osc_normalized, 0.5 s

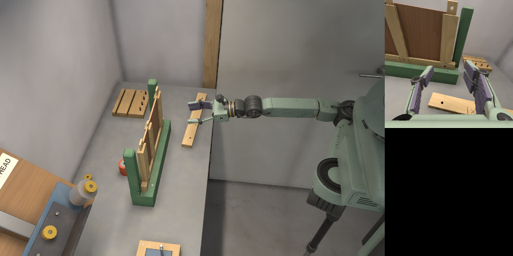R 741 -282 161, 96 14 -23, 17 -98 13, 67. Base. Camera 534 673 1059, 15 -69 -71, -97 -22 1

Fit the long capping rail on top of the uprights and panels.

[0.025, -0.123, -0.100, -0.345, 0.411, 0.224, -0.12, 0.000, 0.000, 0.000]
